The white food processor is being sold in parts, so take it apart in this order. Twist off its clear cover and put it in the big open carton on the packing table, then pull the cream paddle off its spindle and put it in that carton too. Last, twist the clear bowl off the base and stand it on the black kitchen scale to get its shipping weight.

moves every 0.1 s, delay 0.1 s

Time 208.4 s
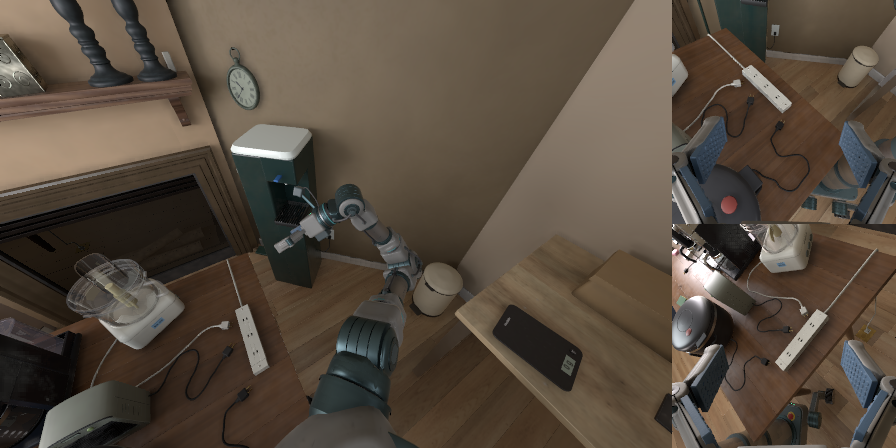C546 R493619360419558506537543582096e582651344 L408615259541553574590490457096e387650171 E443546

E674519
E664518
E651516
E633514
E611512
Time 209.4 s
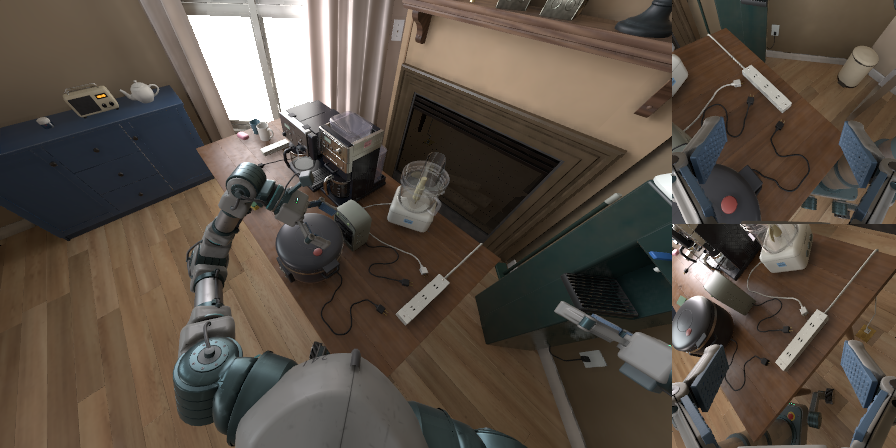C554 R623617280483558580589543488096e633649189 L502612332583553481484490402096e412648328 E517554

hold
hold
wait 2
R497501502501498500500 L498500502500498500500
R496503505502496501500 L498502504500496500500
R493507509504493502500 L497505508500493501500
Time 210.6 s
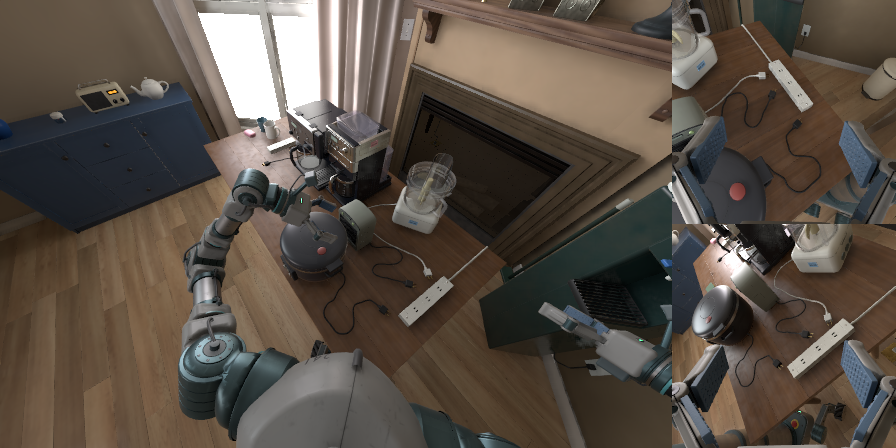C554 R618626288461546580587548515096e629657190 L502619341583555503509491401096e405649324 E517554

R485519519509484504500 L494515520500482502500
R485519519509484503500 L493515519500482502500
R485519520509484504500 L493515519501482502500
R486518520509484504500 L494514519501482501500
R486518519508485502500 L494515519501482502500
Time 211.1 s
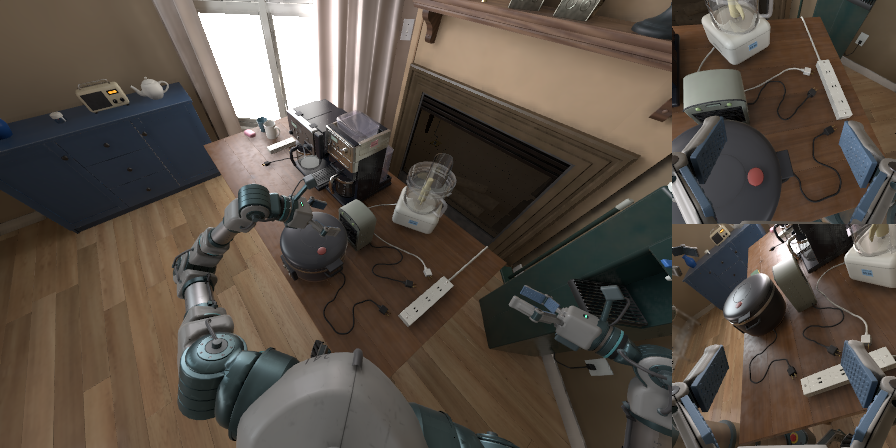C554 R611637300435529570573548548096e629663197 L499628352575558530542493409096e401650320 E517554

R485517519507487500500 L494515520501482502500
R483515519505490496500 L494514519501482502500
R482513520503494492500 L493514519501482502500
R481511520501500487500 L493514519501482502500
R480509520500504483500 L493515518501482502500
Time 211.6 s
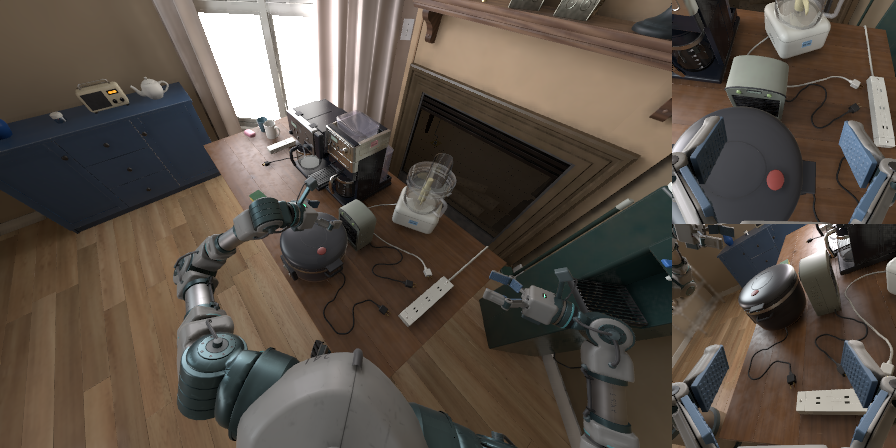C554 R603646311424528559565539565096e632663207 L496637363559560554570496428096e403652320 E517554

R479508520499505482500 L493514518501482502500
R480507521499505481500 L493514518501482502500
R480508521499506481500 L494512516500484501500
R481507520499506482500 L495510513500487501500
R483506517500505483500 L496506508501491501500
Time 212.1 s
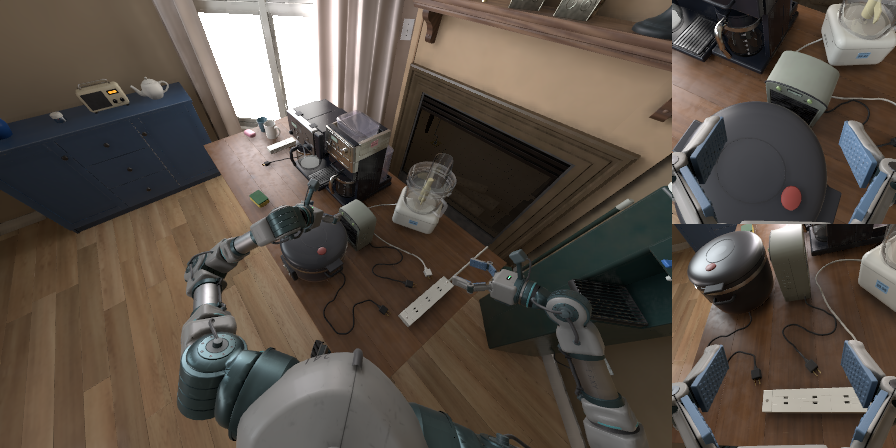C554 R592652323443551564579516559096e638653217 L493645373538562569588499453096e409656322 E517554

R485504515500504486500 L497503505501494501500
R489502510500504490500
R493500506500503494500
R496499502500501497500
hold
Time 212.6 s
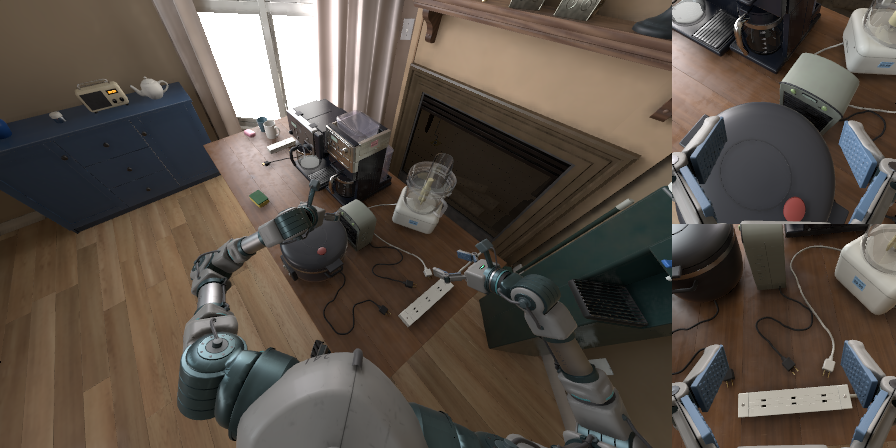C554 R586654329457561566584500554096e638654226 L493646375532561572592500460096e410657322 E517554

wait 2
L499499499
hold
R499497498
L498498498
hold
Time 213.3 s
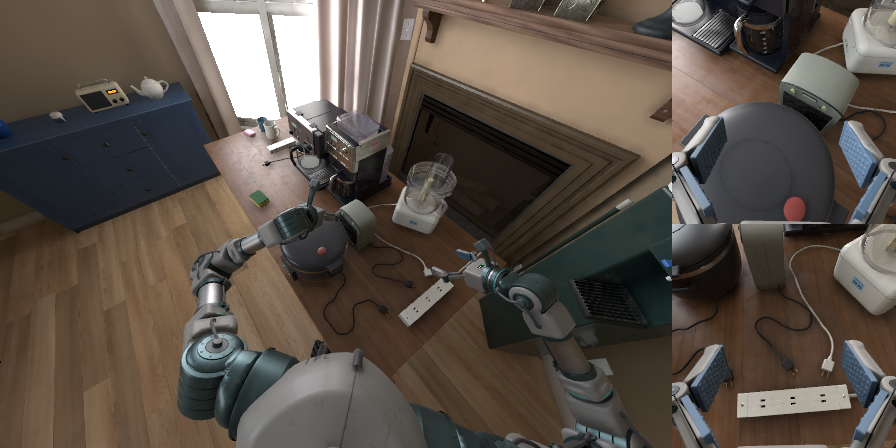C554 R586654329457562566584500554096e638653226 L492646375532561572592500460096e410657322 E517554

R499498499 L499498499
hold
hold
R499495499e500496501 L499495499e502498500
R499489499e500489500 L499489499e502492500
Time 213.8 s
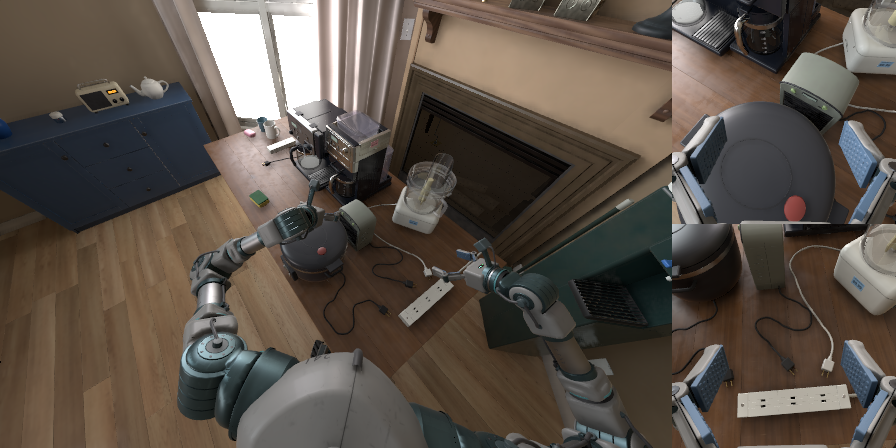C554 R586653329457562566584500554096e638653226 L492646375532561572592500460096e410657322 E517554

R499482498e500483500 L499482499e501485499
R499477498e500479501 L499477498e501480500
R499473499e500477503 L499473498e502477502
R500473499e500477503 L499474499e503478502
R500476499e500479501 L499477500e502479500
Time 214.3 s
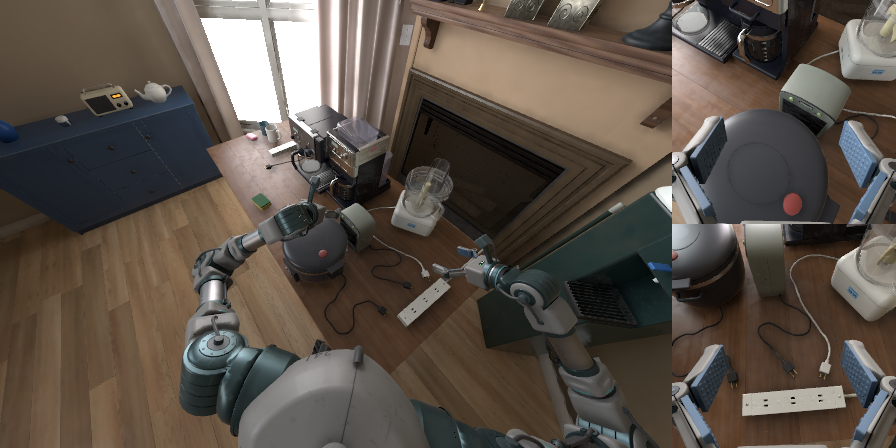C554 R587651331457562566584500554096e639651228 L493644377532561572592500460096e411656325 E517554

R499479499e499480501 L499479500e501480499
R499479499e499480501 L499478499e501480499
R499478499e499479501 L499478499e501479499
R499477499e500478501 L499477499e500478500
R499478499e500479501 L499478499e500479500
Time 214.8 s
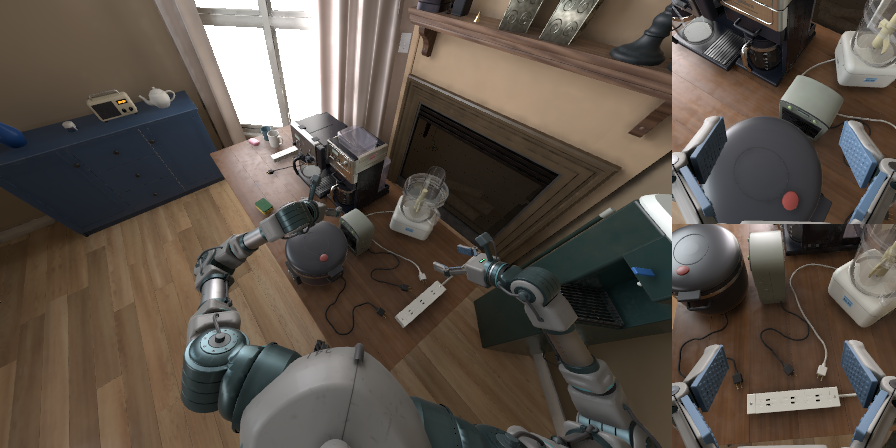C554 R587652332457562566584500554096e640651229 L494644378532561572592500460096e412656326 E517554

R499478499e500480502 L499479499e501480500
R499479499e499481502 L499479499e501481500
R499479499e499481501 L499480499e501481499
R499480499e499480500 L499480499e500481499
R499483499e499480499 L499483499e500482498
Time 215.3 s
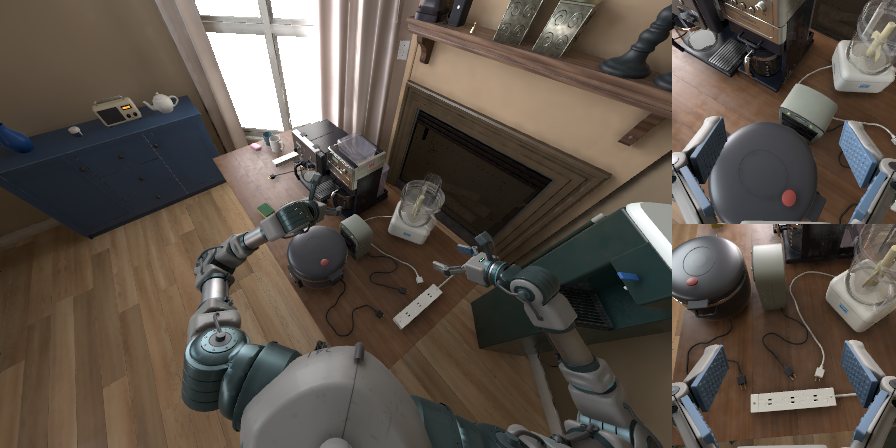C554 R587652332457562566584500554096e640651229 L494645378532561572592500460096e412656326 E517554

R500489499e500486500 L499489499e500488498
hold
R499499499 L499499499
hold
hold
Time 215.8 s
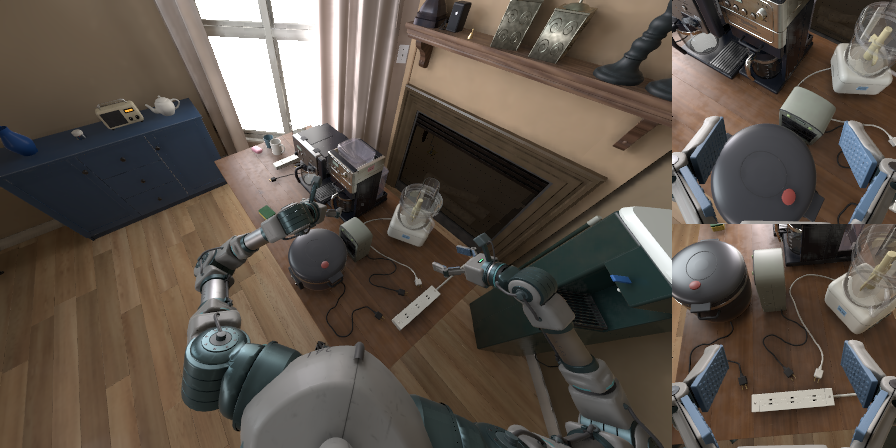C554 R588654333457562566584500554096e640651229 L494646379532561572592500460096e412657325 E517554

hold
B499499499
B494496497
B485490493
B475484489
B467479485
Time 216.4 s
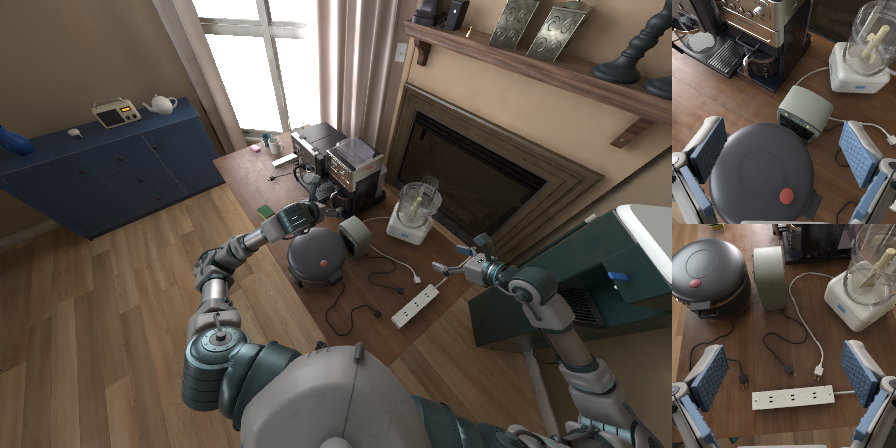C555 R588654331458562566584500554096e643650223 L494647378532562572592499460096e414657321 E517554

B460474481
B454470478
B449468475
B445467473
B442465473
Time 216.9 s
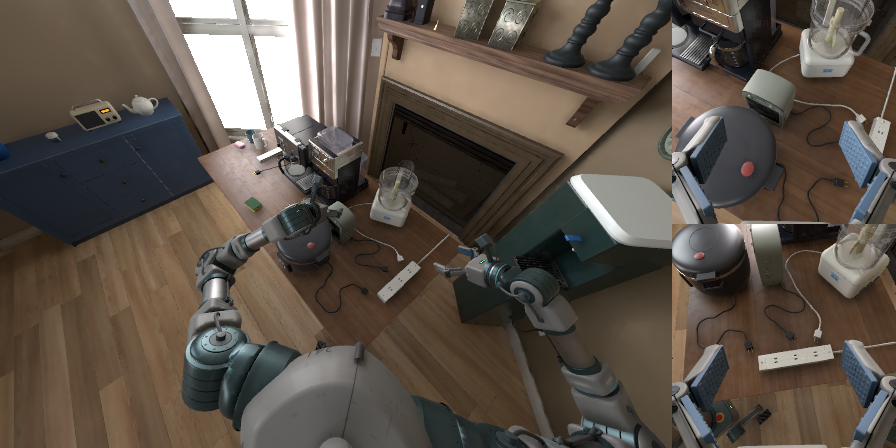C554 R588654332457562566584500554096e642650222 L495646378532561572592500460096e414657322 E517554

B442465473
B443465473
B445467473
B449468475
B454471478
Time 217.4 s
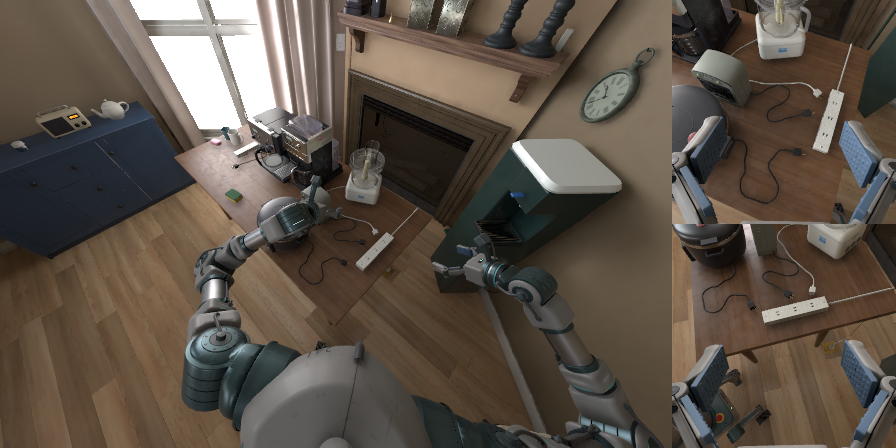C554 R587653333457561566584500554096e640651226 L493646379531561572592500460096e412657324 E517554

B461475481
B468480485
B477485489
B485491493
B495496496
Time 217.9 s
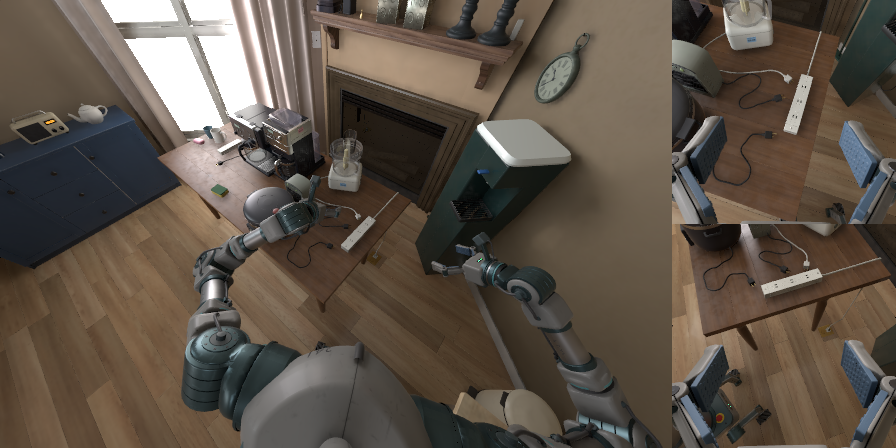C554 R586653334457561567584500554096e638651231 L492646380531561573592500460096e409657327 E517554

B504499497
B514499496
B523498493
B533497489
B541496485
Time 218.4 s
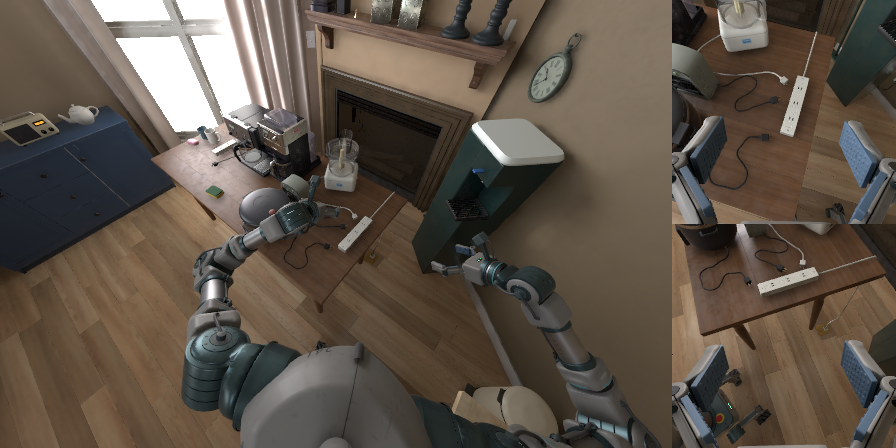C554 R588653333458562566584500554096e642651232 L494646379532561572592500460096e414657329 E518554

B549495483
B555495481
B561494479
B565494477
B568494476
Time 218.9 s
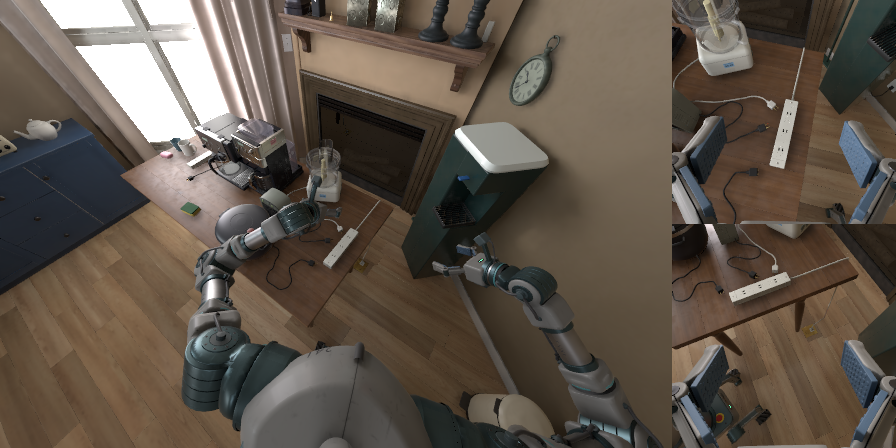C554 R588653333458562566584500554096e642651232 L494646379532561572592500460096e415657330 E517554

B569494475
B569494475
B568494476
B566493477
B562493478
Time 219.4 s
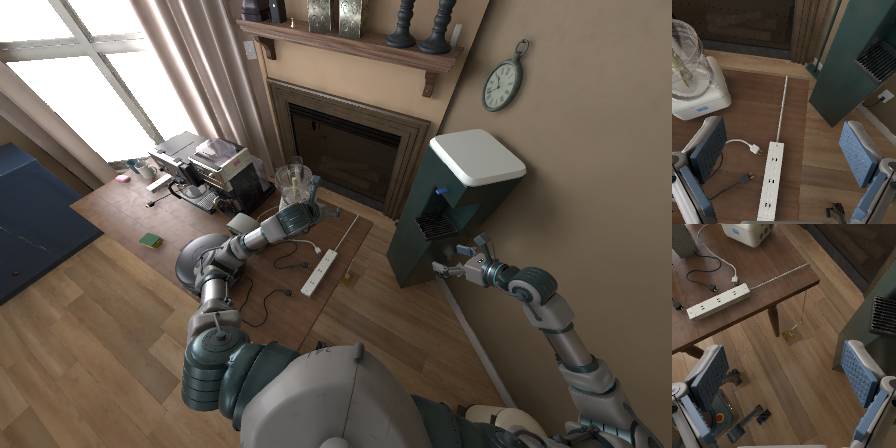C554 R588653332457562566584500554096e642651230 L494646378532561572592500460096e414657329 E517554

B556495480
B550496482
B542496485
B534497488
B525498491
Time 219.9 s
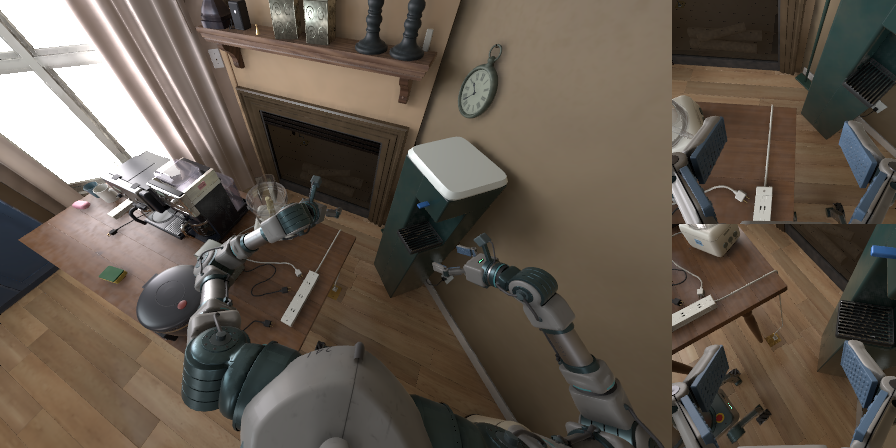C554 R587654332457562566584500554096e640651228 L493646378532562572592500460096e412657326 E517554

B516499494
B507499498
B505499507
B510498520
B518497534
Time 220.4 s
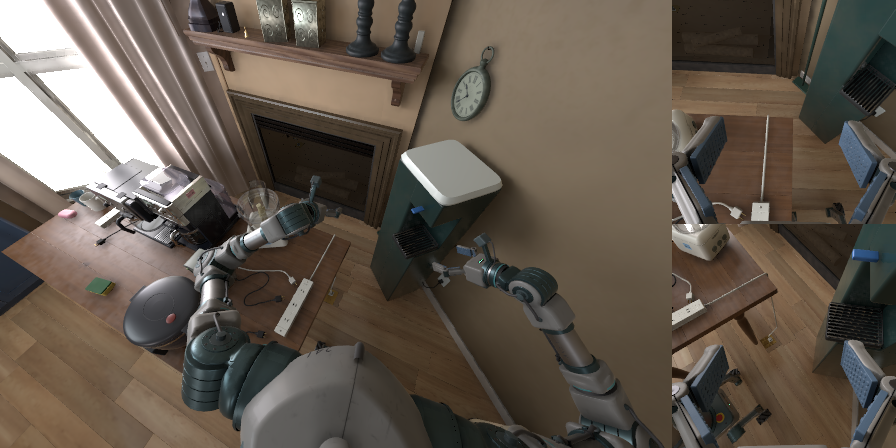C554 R587653333457561566584500554096e641651232 L494646379532561572592500460096e411657326 E517554

B526495546
B533495557
B538494566
B541494572
B542494575
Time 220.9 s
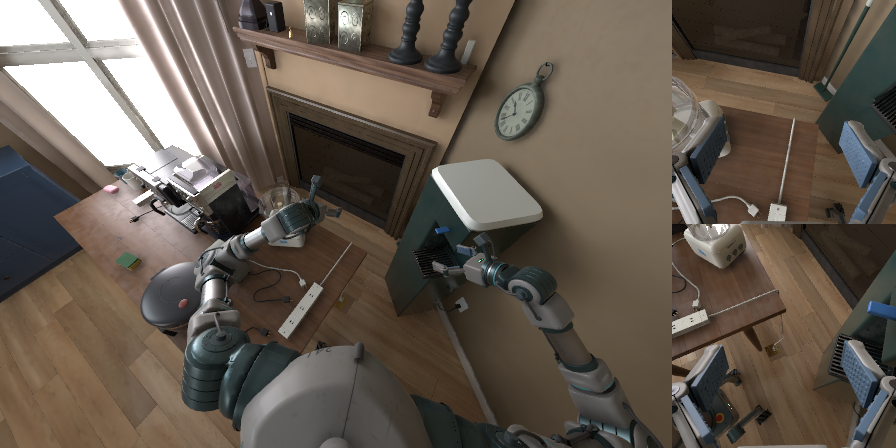C554 R587654333457562566584500554096e641651235 L494646379532561572592500460096e410657325 E517554

B543495574
B541495571
B537495566
B532495557
B526495546
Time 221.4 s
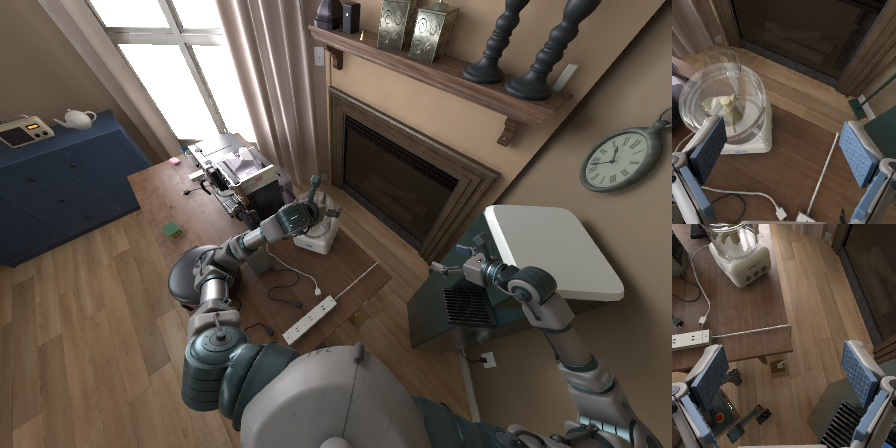C554 R587654332457562566584500554096e640651232 L493646378532562572592500460096e409657324 E517554

B519496534
B510498520
hold
hold
hold
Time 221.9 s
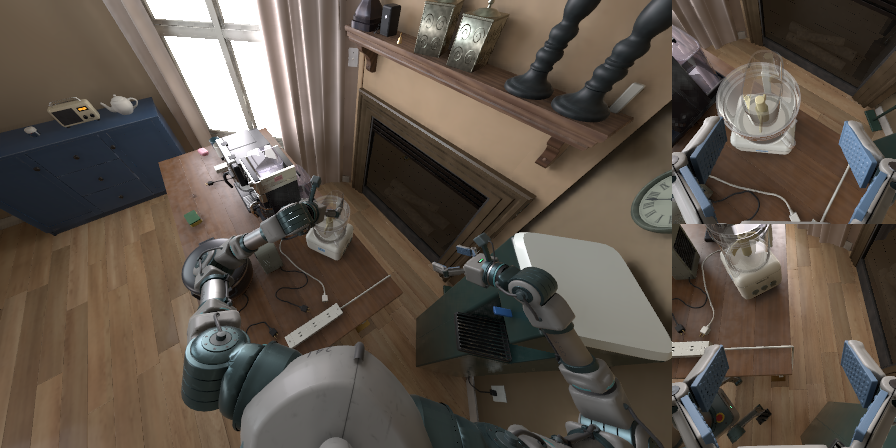C554 R587654332457562566584500554096e640651228 L493646378532562572592500460096e411657324 E517554

hold
hold
hold
hold
hold
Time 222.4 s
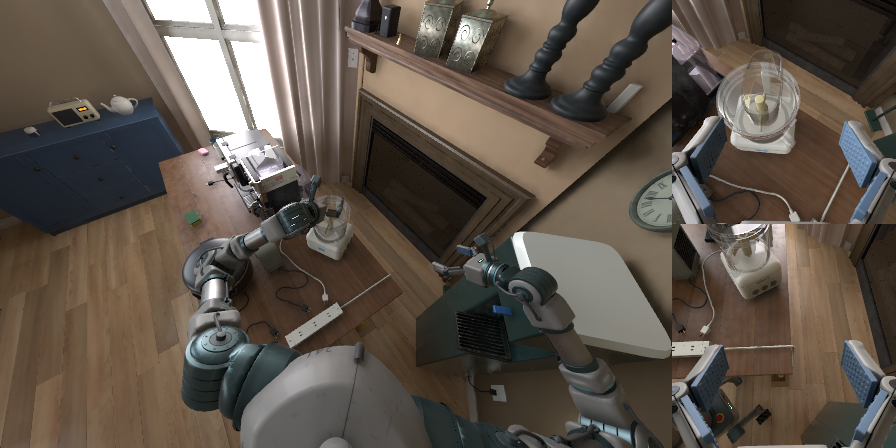C554 R587653333457562566584500554096e640651229 L494646379532561572592500460096e412657325 E517554

R494501500 L499500502498500501500
R489504504500500500460 L499504507496500502500
R481508509500500500460 L499508513493501503500
R474512513500500499460 L499512519489502505500
R465517517500499499464 L499515525486502507500
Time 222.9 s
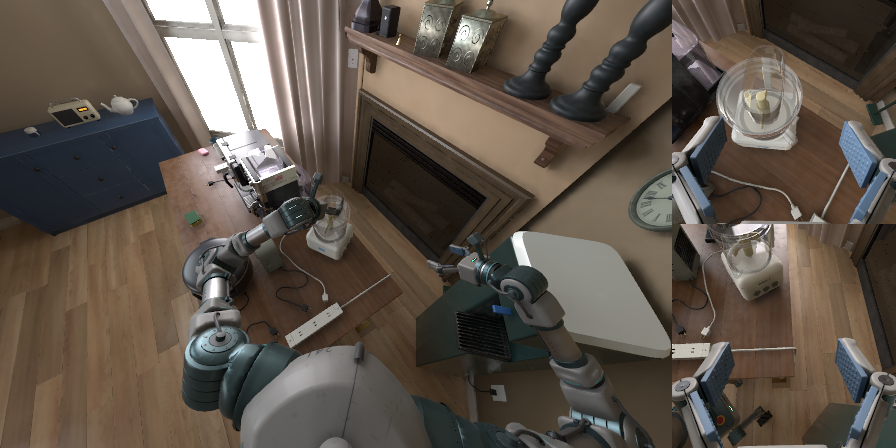C554 R582657336457562566584500554070e637656236 L494649383530568567591500459096e414655328 E517554

R459520519 L499518528484501508500
R457522520 L499518530484501508500
R456522520499500500500 L499518530484502508500
R456521520 L500520527486502506500
R457522520500500499500 L502522524489501505500
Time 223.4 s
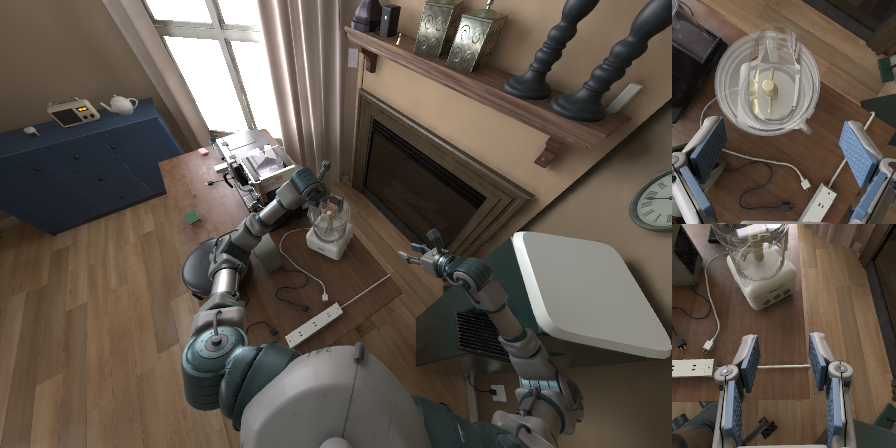C554 R560668346457563565584501555044e623669253 L494659399521588542590500456096e427650335 E517554

R457522520 L503521519494500504500
R457521519500499500500 L504519514497500502500
R457521519500499500500 L503514508
R457522519 L502508504
R457522519500500500500 L500503501
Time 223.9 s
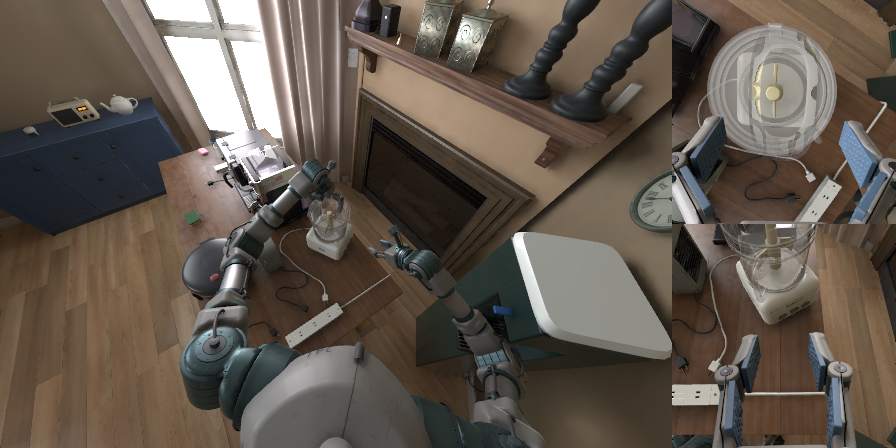C554 R537681358457563564583500556044e605677266 L496670407517593533589500455096e433649337 E517554

R458522520 L500500499
R461523520500500499500
R466525519
R472528517500500500500
R478531515
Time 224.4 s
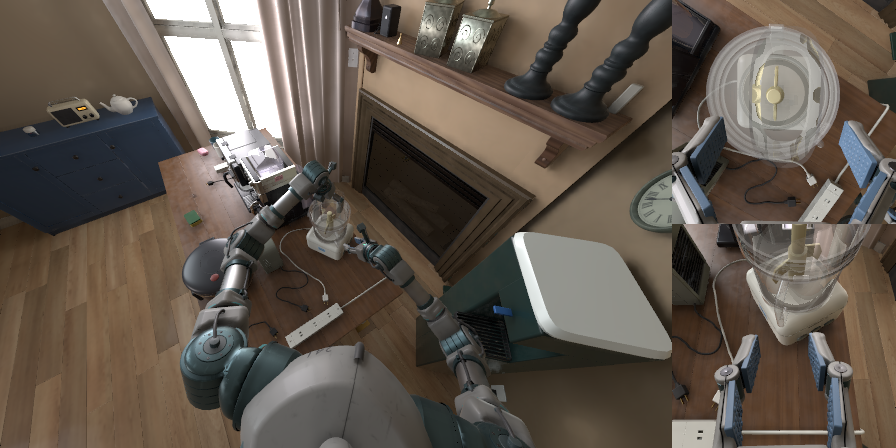C554 R517694369457564563583500556044e588681275 L496671407517593534589500455096e434649337 E517554

R486529513
R492525510
R497518506
R500512503
R501505501
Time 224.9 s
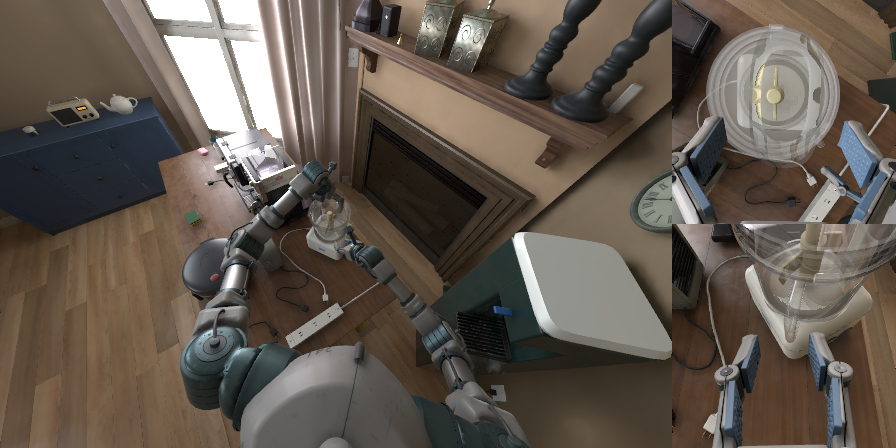C554 R510708376457564563583500556044e581682276 L496671407517593534589500455096e434649336 E517554

hold
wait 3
L502497498
R502498498
hold
L501498498
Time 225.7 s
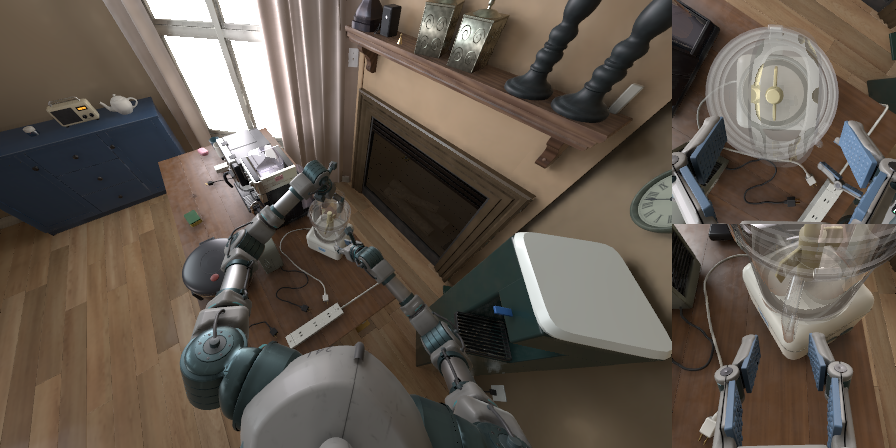C554 R511709376457564563583500556044e581682276 L497671407517593534589500455096e434649337 E517554

hold
L501498498
R500500500500499500500 L501501499
R500503503 L502506501
R499507507500499500500 L504513503500499500500
R497511510500498500500 L505519504500498500500
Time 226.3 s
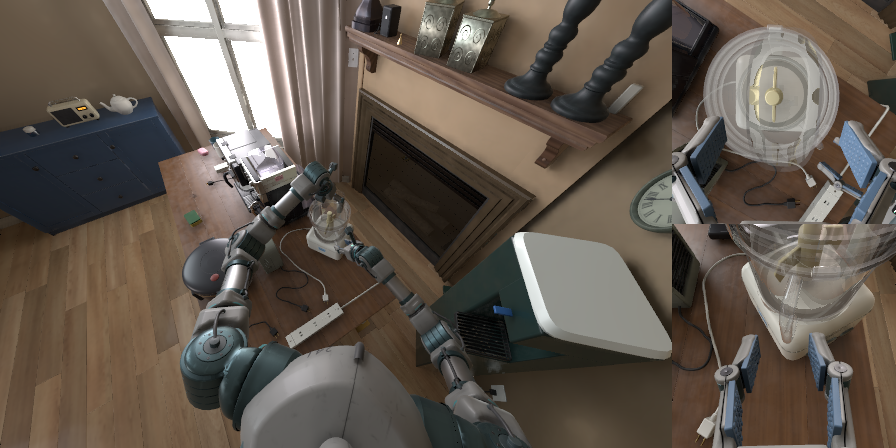C554 R510711378456565563582500557044e580681278 L497674408517593534590500456096e435650337 E517554

R495512512 L504522505
R494512511 L503522505
R493509509 L503519503
R495506506 L503514502
R497503504 L502508501
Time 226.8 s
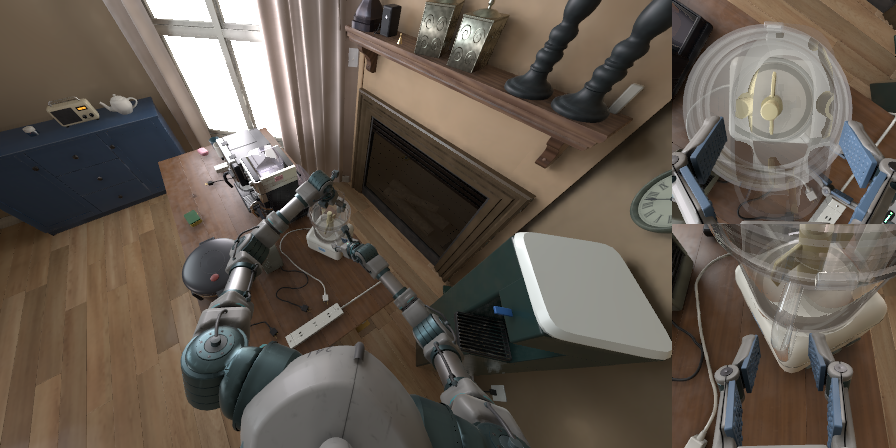C554 R507717384455565562581500558044e574679282 L499685411517593534590500457096e438654335 E517554

L501503499
hold
hold
R500498498501500500460 L501498498500500500460
R500498498501500500460 L501498499500500500460
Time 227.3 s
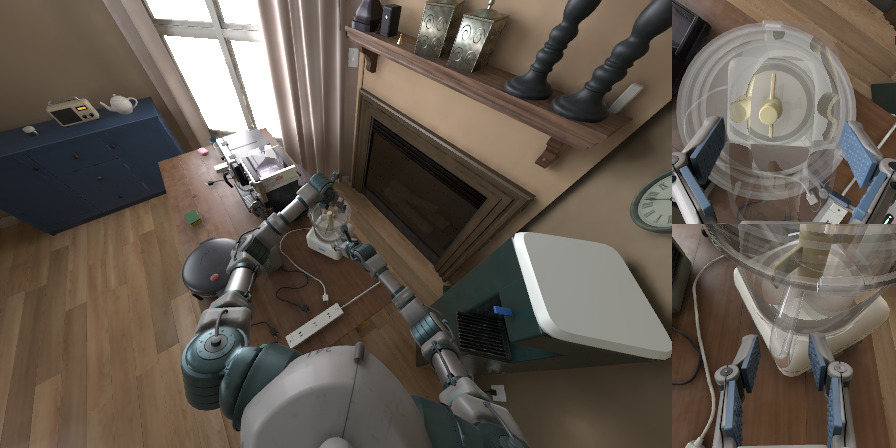C554 R506718385456564562581500558043e573679282 L499687411517593534590500457096e438654335 E517554

R501498498500500500460 L501498499500500500460
R501498498500500500468 L500498498500500500460
R501498499 L502498497500500500490
L502498498500500500490
L502498498500500500490
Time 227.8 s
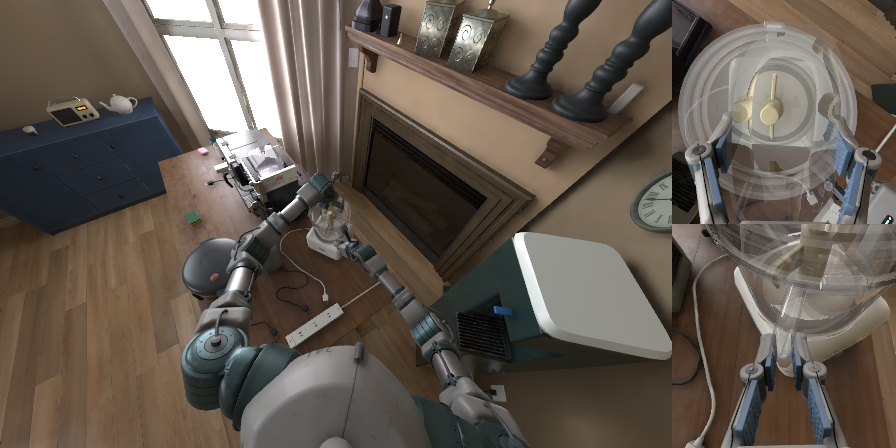C554 R507718384456564562581499558013e573679282 L499686412516593534590500457074e438654335 E517554

hold
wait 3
L502498498500498500500
L502498498500496500500
L502498498500493500500
L502498499500491500500
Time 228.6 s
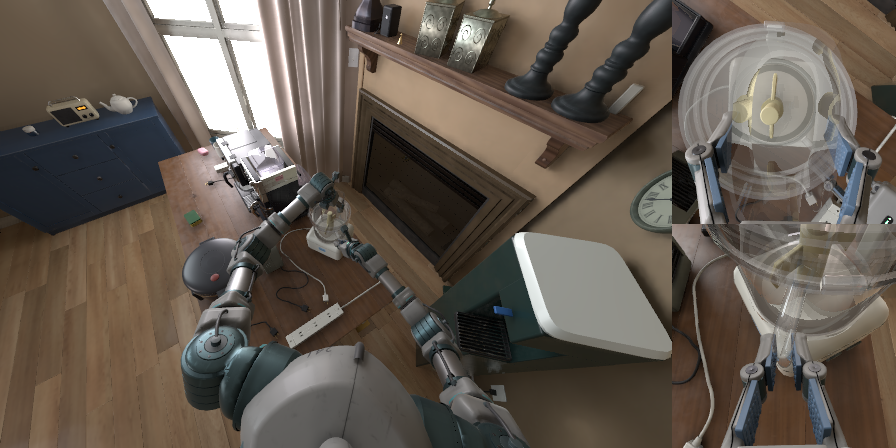C554 R507718385456564562581499559013e574679282 L499686412515593534592500460074e438654335 E517554

L503498499500489500500
L503498499500486500500
L503498500500484500500
L503498500500483500500e515502501
L502498500500482500500
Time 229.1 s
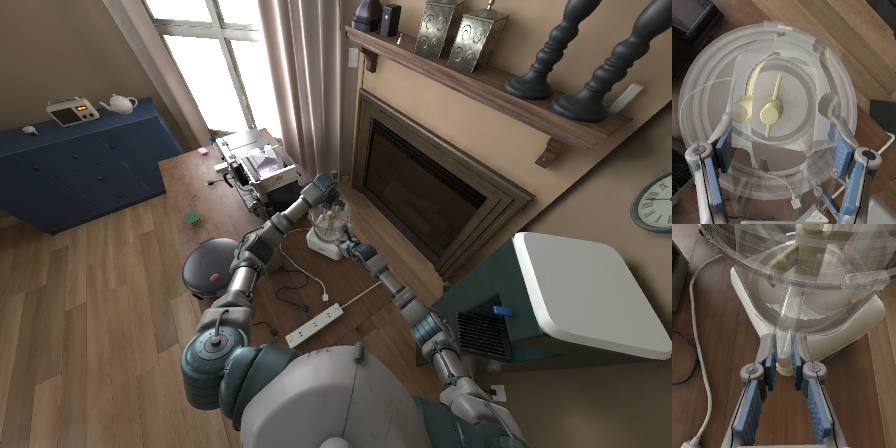C554 R508718385456564563581499558013e574679282 L499686412509593536597500477074e441654336 E517554

L502498500500481500500
L502498500500482500500
L502499500500483500500e513495503
L502499500500483500500e511490505
L502499500500483500500e510487506
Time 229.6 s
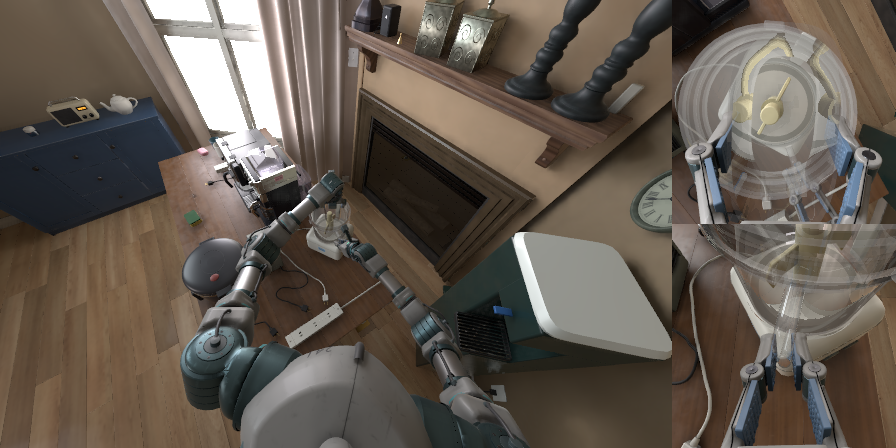C554 R507718385456564563582499558013e573679282 L499686414498593537600500506074e446653337 E517554

L501499500500484500500
L501499500500485500500e512491504
L501499500500485500500e511489505
L501499500500485500500e511487505
L501499500500485500500
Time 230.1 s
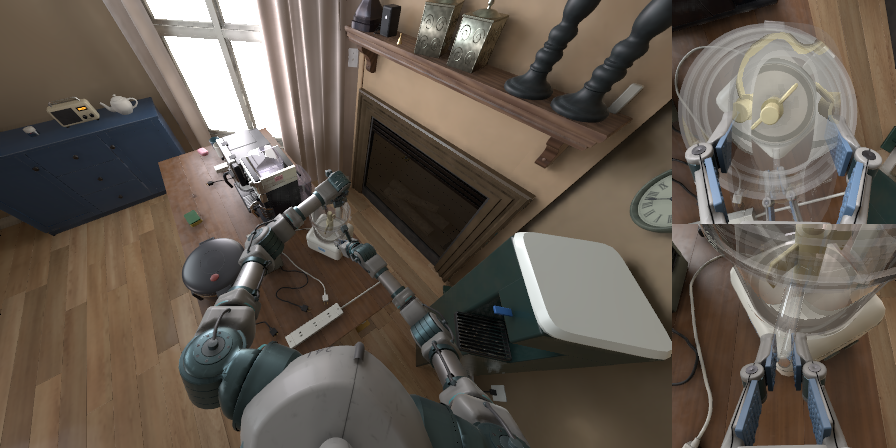C554 R507718385457564563582499558013e573679282 L499686415487593535594500534074e450647339 E517554

L501499500500486500500e513488504
L500499499500489500500
L500499499500493500500
L501496498500496500500
L501492498
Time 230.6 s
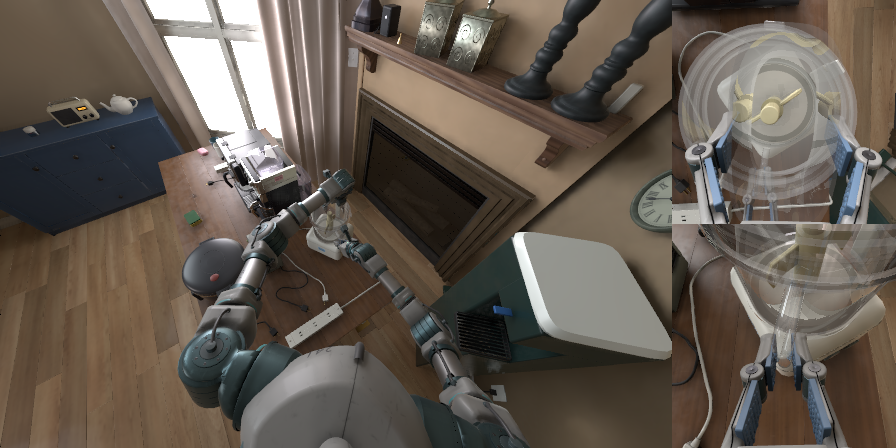C554 R507718385456564563582499558013e573679282 L499686415481593533587500549074e453644340 E517554

L501487498
L500484498
L499484498
L500484498
L501486498
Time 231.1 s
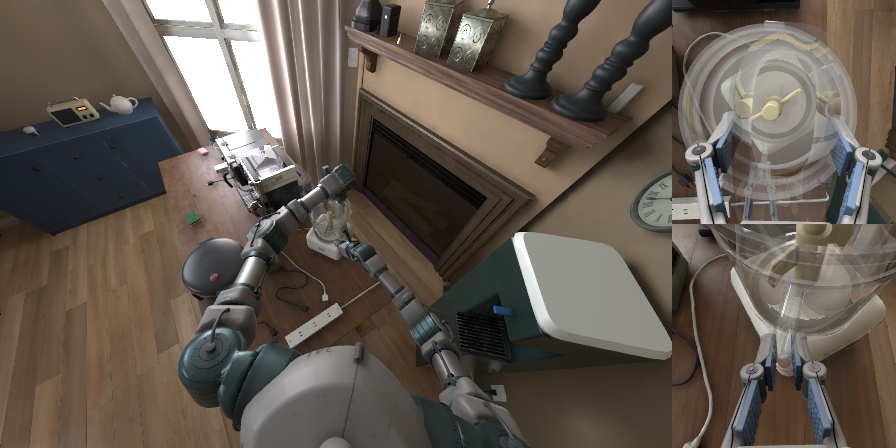C554 R507718385456564563582499558012e572679282 L499680415482593533587500549074e452641341 E517554

L500490498
L500494498
hold
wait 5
L499498497
hold
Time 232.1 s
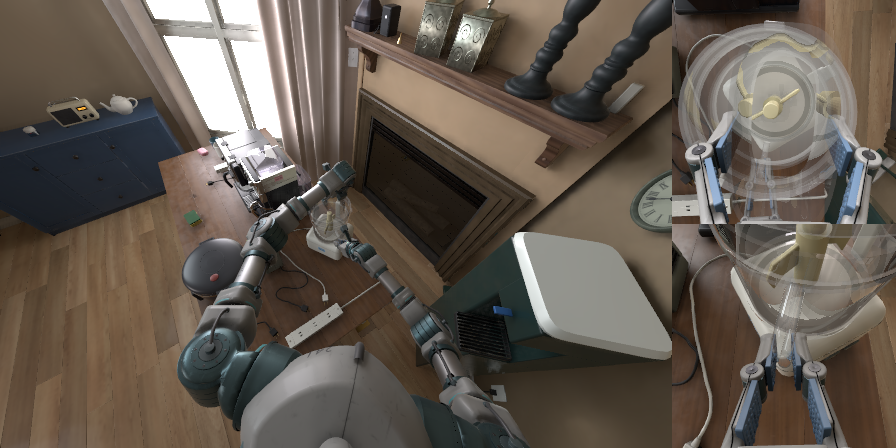C554 R507718385456564563582499558012e572679282 L499678415481593533587500549074e452640341 E517554

hold
L500497498
R498498497500499501531 L500496498
L500492498
R498498498 L500487498e502490502
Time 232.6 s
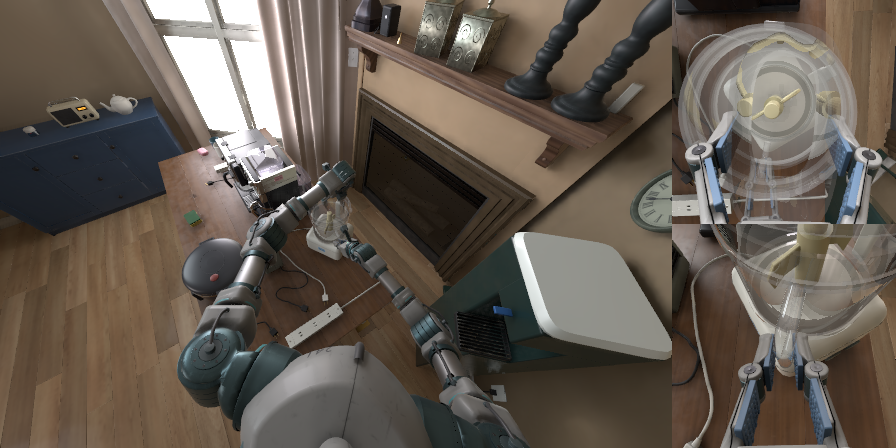C554 R506718384456564563581500558029e573679282 L499677415482593533587500549074e452640341 E517554

L500479497500501500500e500484504
R501497498 L499474495500503500500e496483504
R504495495 L497474490500507500500
R506492491 L495477485500511500500
R509486485 L493481482500514500500
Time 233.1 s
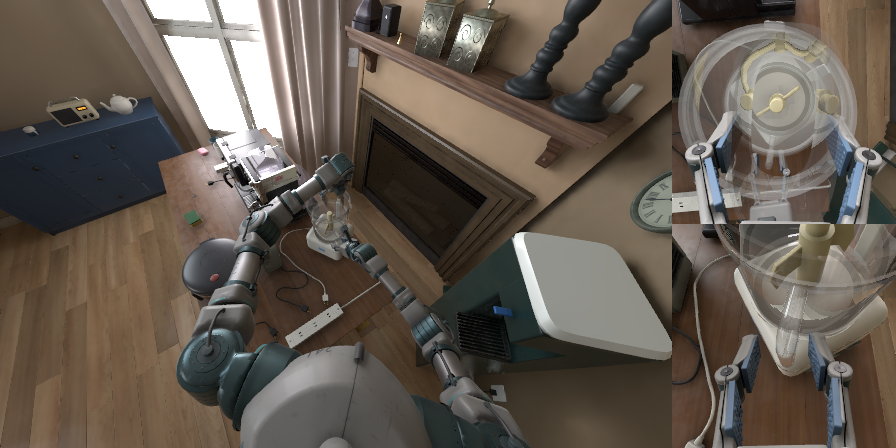C554 R507717383455564562581500558044e574680281 L498666412485593535592499540074e446634342 E517554

R512480481 L491484480500516501500
R514474479 L491485478500518501500
R515469479 L491485478499518500500
R516463479 L491485478499518500500
R518459479 L491485479499518500500
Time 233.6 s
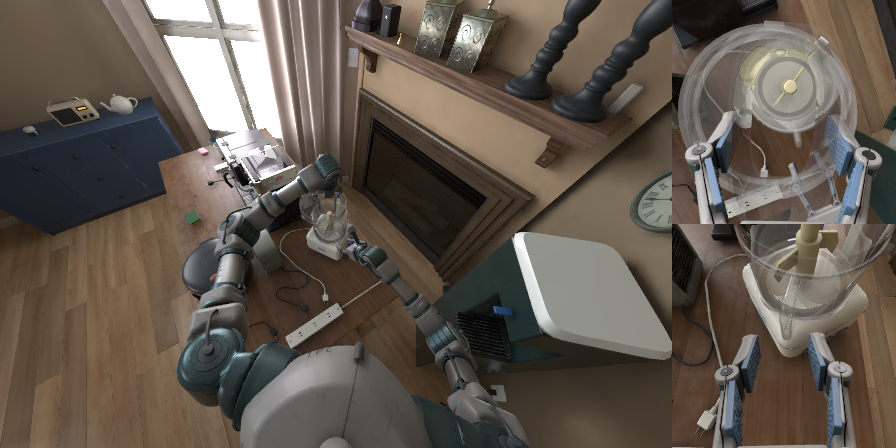C554 R515703373455564563581499558044e586681275 L493659401497593538600500509074e431634340 E517554

R525463477 L492485479500518500500
R532469475500501500500 L492485479500518500500
R537475473 L492485479500518501500
R540478471500501501500 L491484479499517501500
R542479471 L491485478499517500500
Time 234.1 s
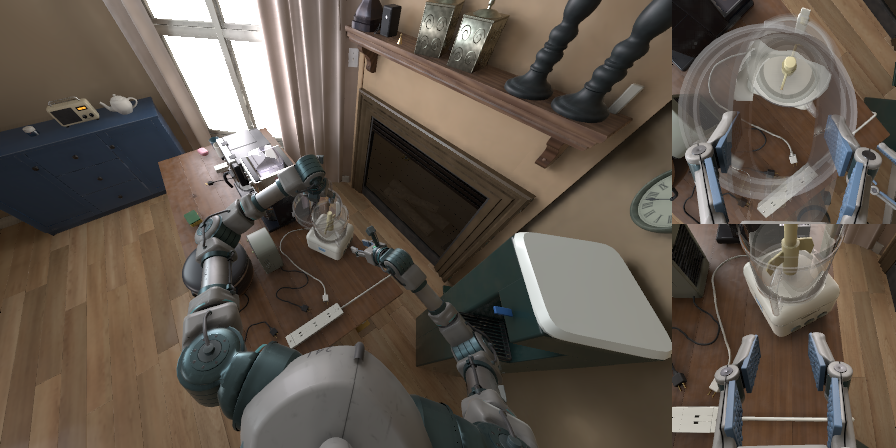C554 R532687360456564564582499557044e604679266 L488652391509593537597500476074e418633337 E517554

R542480472 L491485478500518500500
R541480472500501500500 L491485480500518500500
R541480471 L492486482500516500500
R542480471500501501500 L494489485500512500500
R542480472 L497493490500507500500
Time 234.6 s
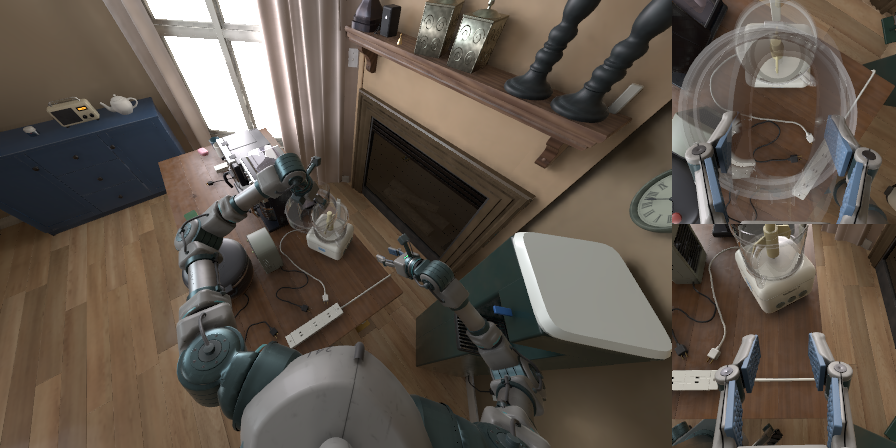C554 R553677345457563565583500556044e622672251 L483645382520592533586500449074e409630333 E517554

R542480472 L499495494499503500500
R543479472501501500500 L500497498500501501500
R542480472
R541480472500501501500 L501498498
R541480473500501501500 L500498498500500500500
